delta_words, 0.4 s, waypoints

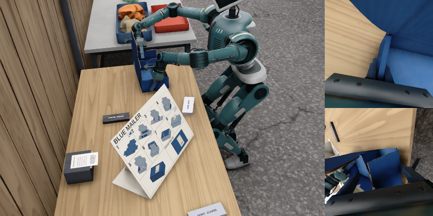R -190 1022 1819, 10 75 -66, -19 66 72, 110. L -122 1065 1547, -40 91 -8, -22 -1 98, 14. Base. Camera 1086, -3 62 79, 100 5 0

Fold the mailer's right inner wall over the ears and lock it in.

R right 12 up 25 near 31 tipaway 10 cw 2 tipleft 12 close 1 L left 2 down 17 near 3 tipnear 1 tipleft 1 B500500500
